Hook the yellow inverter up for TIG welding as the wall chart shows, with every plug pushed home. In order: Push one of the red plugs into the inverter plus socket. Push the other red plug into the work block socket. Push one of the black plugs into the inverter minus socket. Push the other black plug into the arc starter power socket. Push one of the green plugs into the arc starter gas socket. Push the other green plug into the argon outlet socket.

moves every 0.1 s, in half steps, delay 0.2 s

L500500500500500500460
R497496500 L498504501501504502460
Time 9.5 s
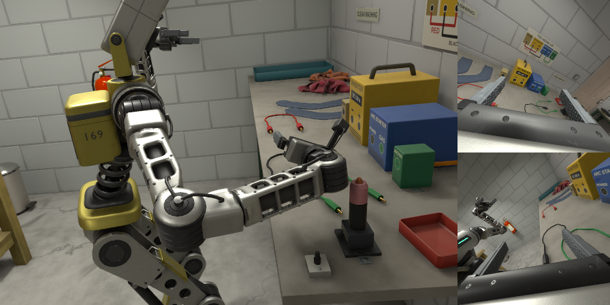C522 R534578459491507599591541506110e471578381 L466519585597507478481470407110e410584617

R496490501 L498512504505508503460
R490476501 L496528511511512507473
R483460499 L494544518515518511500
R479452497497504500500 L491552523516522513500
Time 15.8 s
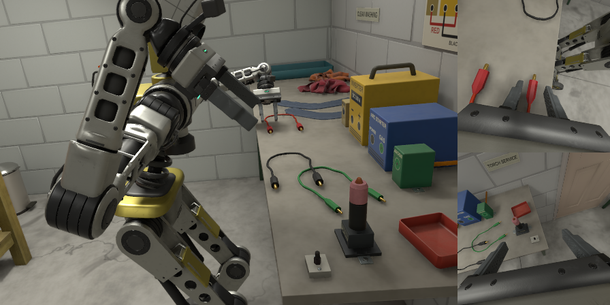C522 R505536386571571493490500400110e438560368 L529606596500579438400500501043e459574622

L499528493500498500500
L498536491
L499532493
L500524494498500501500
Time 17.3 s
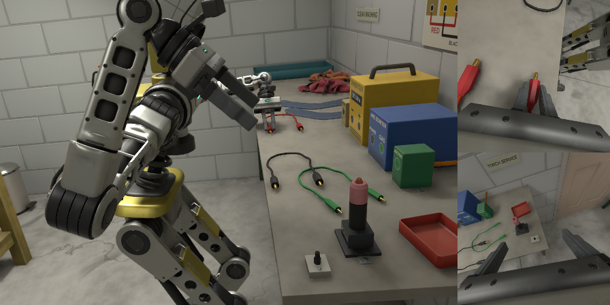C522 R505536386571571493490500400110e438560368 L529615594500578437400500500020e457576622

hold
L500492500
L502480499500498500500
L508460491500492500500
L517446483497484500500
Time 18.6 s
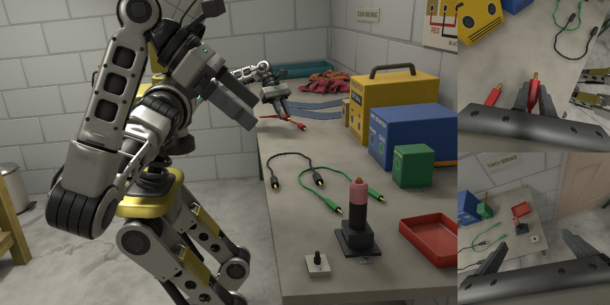C522 R505536386570571493490500400110e438560368 L546598576530574440411500455020e460573623

L551494452497464497500
L551498452499462498500
L551498452500462500500
L552498453502464499500
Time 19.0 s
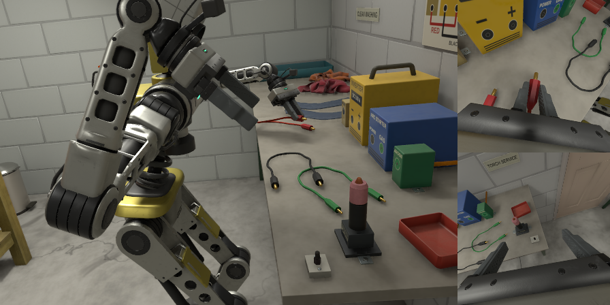C522 R505536386571571493490500400110e438560368 L557597565546572449426499432020e467565625

L552498456502464499500
L550500457501464502500e593380471
L549500456501464502500
L551500455501464502500
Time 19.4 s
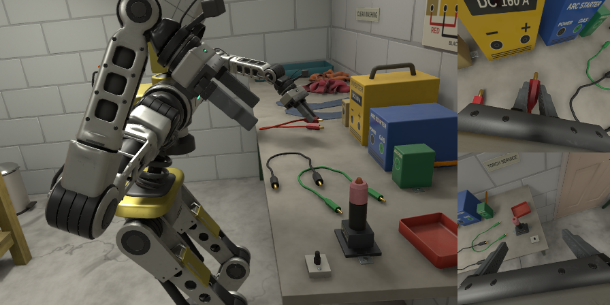C522 R505536386571571493490500400110e438560368 L568597555558573464448500415020e484540622

L556502461501464504500
L559510471500462506500
L560516484500462506500e577466430
L553520495502464506500e566468429
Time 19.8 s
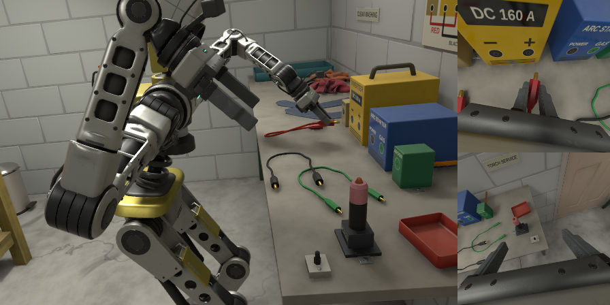C522 R505536386571571493490500400110e438560369 L580598547563575482473500404020e505527609

L541516499502470506500e547486447
L527512504500478506500e530498467
L514506504500488503500e514500486
L504502502
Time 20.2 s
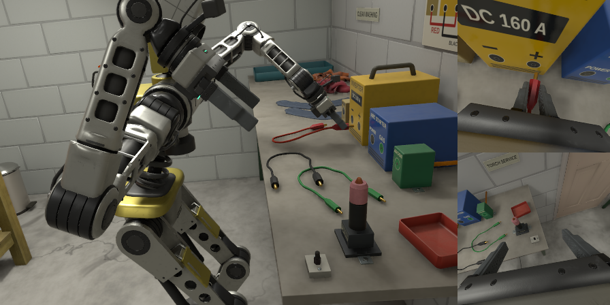C522 R505536386570571493490500400110e438560368 L589602546562578497495500400020e516523597

hold
hold
L507500505500496500500
L515500508500494500500
L518500506
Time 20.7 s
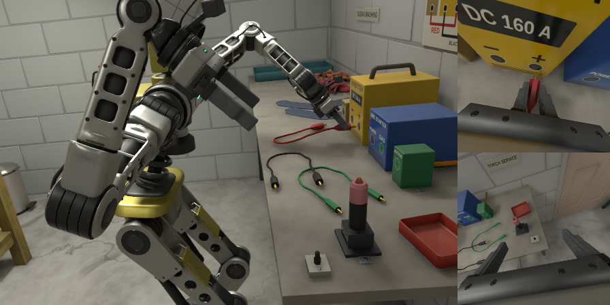C522 R505536386571571493490500400110e438560368 L590602546562578498497500400020e517524596

L517500501
L520500499
L523500499
L533498501
